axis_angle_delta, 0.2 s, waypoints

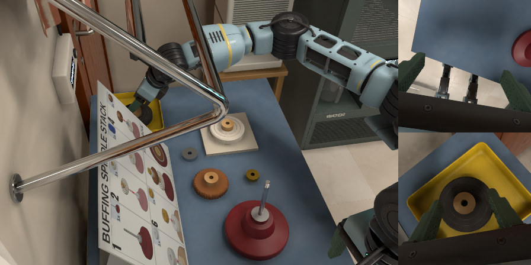R 601 -672 69, 46 -34 -82, -59 -81 1, 66. L 429 57 276, 0 0 -100, 0 -100 0, 110. Base. Camera 730 188 828, -25 -65 -72, -94 34 2

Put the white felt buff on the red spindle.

right position: -3.4 2.3 1.3; rotation: -0.04 0.01 1.00 2.1; gripper: 9.9
left position: 0.0 0.0 0.0
base: 0.0 0.0 0.0
